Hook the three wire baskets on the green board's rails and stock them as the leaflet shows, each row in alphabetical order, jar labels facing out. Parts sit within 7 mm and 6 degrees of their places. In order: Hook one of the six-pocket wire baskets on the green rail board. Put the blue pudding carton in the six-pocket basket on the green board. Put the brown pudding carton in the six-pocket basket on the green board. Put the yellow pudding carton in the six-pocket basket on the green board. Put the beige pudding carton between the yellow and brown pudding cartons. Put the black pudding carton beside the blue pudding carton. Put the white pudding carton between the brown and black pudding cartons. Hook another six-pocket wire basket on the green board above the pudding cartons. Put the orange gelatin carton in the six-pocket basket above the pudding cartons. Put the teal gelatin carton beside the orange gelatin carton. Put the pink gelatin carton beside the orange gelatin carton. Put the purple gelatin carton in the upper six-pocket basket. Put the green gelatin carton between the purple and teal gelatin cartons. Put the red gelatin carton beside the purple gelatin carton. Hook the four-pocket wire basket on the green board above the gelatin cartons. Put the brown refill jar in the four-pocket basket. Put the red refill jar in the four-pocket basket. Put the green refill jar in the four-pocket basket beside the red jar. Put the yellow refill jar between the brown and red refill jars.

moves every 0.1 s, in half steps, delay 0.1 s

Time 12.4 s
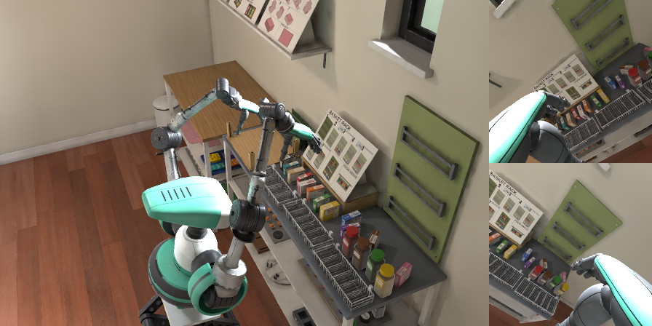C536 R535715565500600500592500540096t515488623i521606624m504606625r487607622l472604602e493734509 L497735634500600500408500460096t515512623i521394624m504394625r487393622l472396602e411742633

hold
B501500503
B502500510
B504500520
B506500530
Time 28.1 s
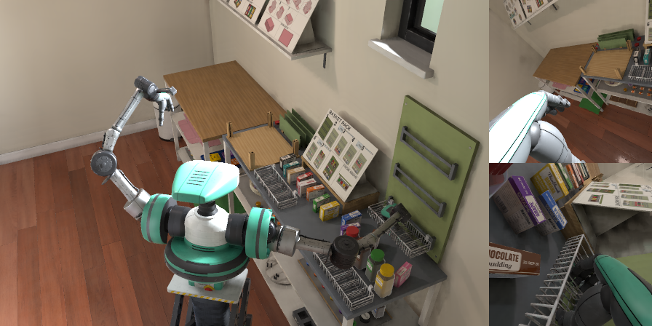C536 R648853617538591517461499592046t515518624i521579626m504579626r488575622l472574609e578807535 L408735664500600500478500403096t515512623i521394624m504394625r487393622l472396602e357742594

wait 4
R500500498
hold
hold
Rt500518496i499489498m500493498r500498500
Rt501500500i500499500m500499500r500499500
Rt500499500i500501500m500501500r500501500l500501500
Rt500499500i500501500m500502500r500502500l500502500
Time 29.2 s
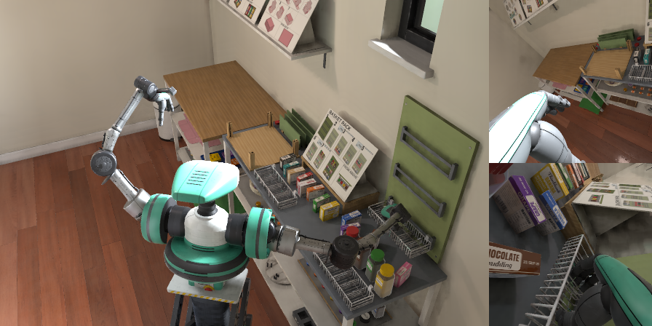C536 R648854617538591518461499592048t515517624i521580626m504580626r487575621l472574609e578807535 L407735664500600500478500403096t515512623i521394624m504394625r487393622l472396602e357742594

Rt500499500i500502500m500502500r500503500l500503500
Rt500498500i500502500m500502500r500504500l500504500
Rt500491500i500508500m500507500r500509500l500512500
Rt500487500i500512500m500512500r500516500l501513500
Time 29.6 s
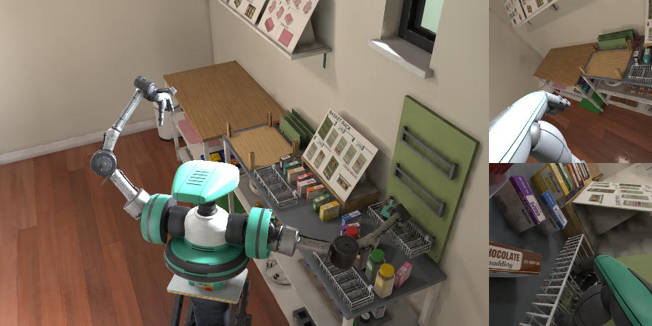C536 R648854616538591517461499592054t515514624i521583626m504583626r487579621l472579609e578807535 L408735664500600500478500403096t515512623i521394624m504394625r487393622l472396602e357742594

Rt500490500i500509500m500508500r500512500
Ri500502500m500502500r500505500
Rt500499500i500498500m500498499l500503499
hold
R500492500
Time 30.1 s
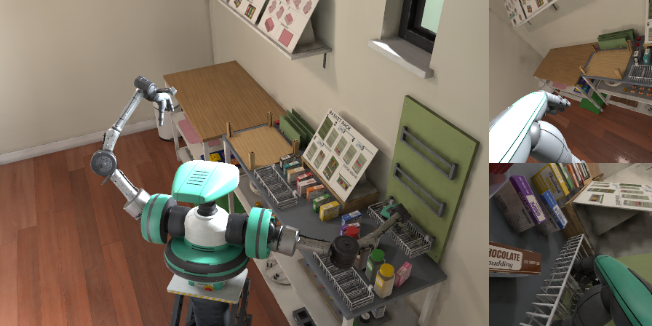C536 R648854616538591517461499592074t515502624i521592626m504591625r487591622l473592608e578807535 L407735664500600500478500403096t515512623i521394624m504394625r487393622l472396602e357742594

R500478500
R500460502
R500444502
R492440499
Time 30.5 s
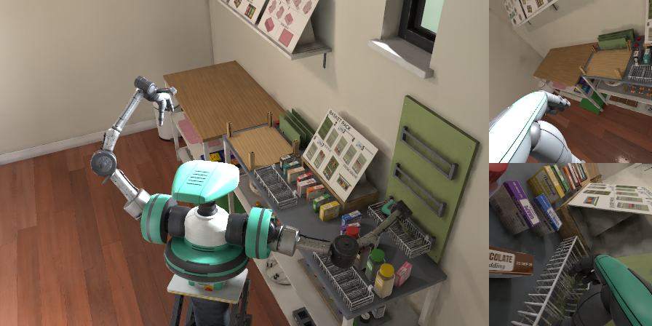C536 R648848617538591517461499592073t515503625i521591626m504590625r487591622l473593608e578806535 L408735664500600500478500403096t515512623i521394624m504394625r487393622l472396602e357742594

R481446494
R463456486500500502500
R446466476e481530456
R431474468500500500500e472544445
